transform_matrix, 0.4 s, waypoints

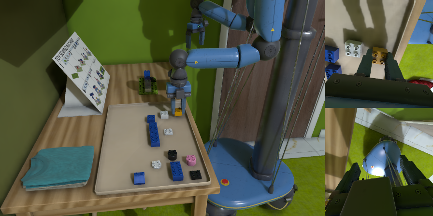R 327 -266 158, 0 1 -100, -63 -78 0, 94. L 333 278 35, 0 0 -100, -94 -33 0, 30. Base. Camera 194 1153 574, 20 -84 -51, -98 -22 -2
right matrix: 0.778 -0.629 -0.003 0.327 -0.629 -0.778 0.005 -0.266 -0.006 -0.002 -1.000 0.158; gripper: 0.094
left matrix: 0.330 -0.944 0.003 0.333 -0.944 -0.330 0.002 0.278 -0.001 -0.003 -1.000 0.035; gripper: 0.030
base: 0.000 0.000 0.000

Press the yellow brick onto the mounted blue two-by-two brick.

right matrix: 0.778 -0.629 -0.003 0.326 -0.629 -0.778 0.005 -0.266 -0.006 -0.002 -1.000 0.158
left matrix: 0.322 -0.947 0.004 0.362 -0.947 -0.322 0.003 0.235 -0.002 -0.004 -1.000 0.084; gripper: 0.001
